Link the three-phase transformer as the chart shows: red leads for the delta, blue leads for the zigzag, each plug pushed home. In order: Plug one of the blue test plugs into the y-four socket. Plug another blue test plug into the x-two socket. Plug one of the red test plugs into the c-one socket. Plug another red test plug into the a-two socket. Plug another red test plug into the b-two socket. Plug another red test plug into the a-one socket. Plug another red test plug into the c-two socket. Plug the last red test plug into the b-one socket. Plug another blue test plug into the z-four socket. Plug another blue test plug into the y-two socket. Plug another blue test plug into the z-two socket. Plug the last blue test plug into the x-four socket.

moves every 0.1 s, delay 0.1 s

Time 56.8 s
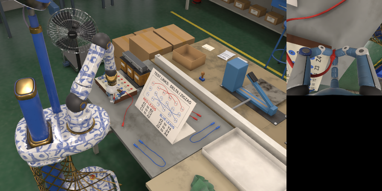C540 R450821615501600501408501461008t500486632i510505630m491507631e446687575

R503458506500504500500t500505497i497498498m504496497
R509462517501508499500i496498498m505496497
R514469528503513498500
R520479540505520497500
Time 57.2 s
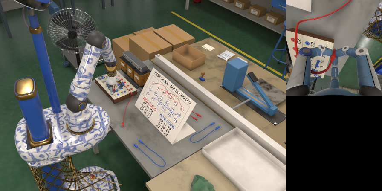C540 R452803619503600502405503468008t500487632i509506630m491507632e441679565

R525487549507524496500t500505497m505495496
R527495553508526495500t500505498m504496497
R528501555509527495500m505495496
R526509551509525496500t500505497e497522535
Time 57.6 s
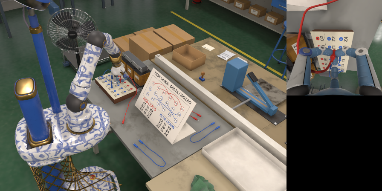C540 R461798637509599508400509498007t500487632i509506631m491507632e442683571

R523516544508521496500e497524533
R517522533507516497500e499523528
R511526521505510498500
R506527510503505498500
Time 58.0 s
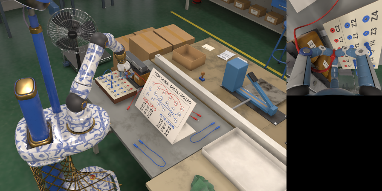C540 R471806656517598514406512531007t500487632i509506631m491507632e442695587

R502525503
R500518500
R500512499501500500500t500504498m505496497
Ri498498499m504496497
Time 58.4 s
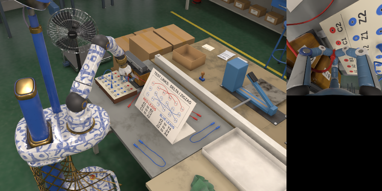C540 R472814658519597515407513534007t500487632i509506631m491507632e443698590

R500502500
hold
hold
hold
